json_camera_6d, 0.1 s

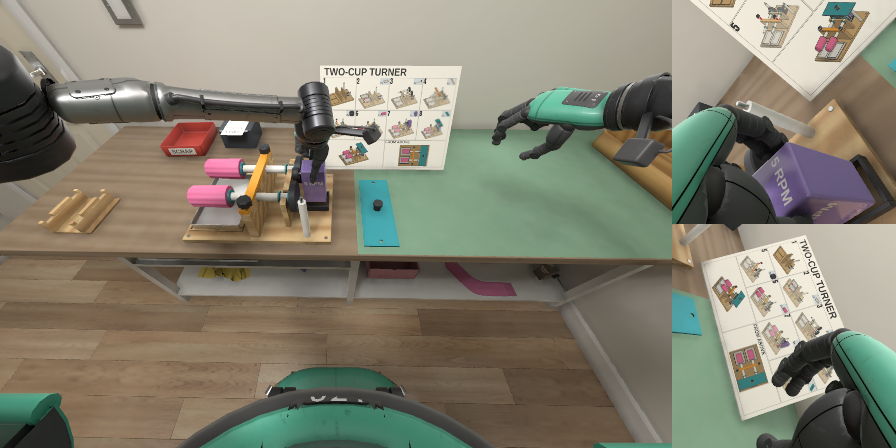R 353 -156 445, 6 24 97, -69 -69 22, 41, tips 15 19 124, 24 75 126, 6 75 126, -10 40 66, -22 39 60. L -55 -136 564, -21 60 77, -2 79 -62, 44, tips 15 -16 124, 24 -76 125, 6 -76 125, -10 -42 56, -22 -41 51. Base. Head 0 46. Camera 494, 0 -62 -78
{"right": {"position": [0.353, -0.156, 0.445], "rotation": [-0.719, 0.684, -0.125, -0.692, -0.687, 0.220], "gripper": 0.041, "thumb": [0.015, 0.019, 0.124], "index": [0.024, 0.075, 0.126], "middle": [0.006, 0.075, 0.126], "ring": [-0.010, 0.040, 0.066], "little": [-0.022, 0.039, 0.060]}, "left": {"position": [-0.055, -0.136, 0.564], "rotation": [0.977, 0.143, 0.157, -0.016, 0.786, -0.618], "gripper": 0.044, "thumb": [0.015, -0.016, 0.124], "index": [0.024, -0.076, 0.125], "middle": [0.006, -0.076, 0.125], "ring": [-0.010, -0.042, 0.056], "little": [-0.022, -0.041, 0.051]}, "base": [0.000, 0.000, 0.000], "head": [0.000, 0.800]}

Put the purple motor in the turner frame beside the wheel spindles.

{"right": {"position": [0.352, -0.156, 0.444], "rotation": [-0.719, 0.684, -0.125, -0.692, -0.687, 0.220], "gripper": 0.041, "thumb": [0.015, 0.019, 0.124], "index": [0.024, 0.074, 0.125], "middle": [0.006, 0.075, 0.126], "ring": [-0.010, 0.040, 0.066], "little": [-0.021, 0.039, 0.060]}, "left": {"position": [-0.055, -0.136, 0.564], "rotation": [0.977, 0.150, 0.152, -0.025, 0.785, -0.618], "gripper": 0.030, "thumb": [0.016, -0.040, 0.119], "index": [0.023, -0.064, 0.123], "middle": [0.006, -0.064, 0.122], "ring": [-0.010, -0.042, 0.056], "little": [-0.021, -0.040, 0.052]}, "base": [0.000, 0.000, 0.000], "head": [0.000, 0.799]}
